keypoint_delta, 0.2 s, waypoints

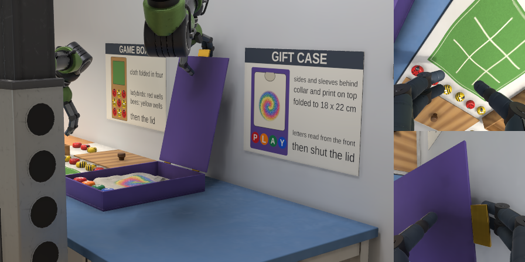R 7 87 1890, 27 70 66, 57 -67 47, 64, tips 0 -42 146, 12 40 146, -12 40 146. L -420 298 1902, 2 99 12, -95 -2 30, 43, tips 0 30 145, 12 -30 147, -12 -29 147. Base. Camera 454, 0 16 99, 100 0 0

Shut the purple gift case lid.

R499499495504489509487510494t500511500i500489500m500489500 L500500500t500500500i500500500m500500500 B500500500
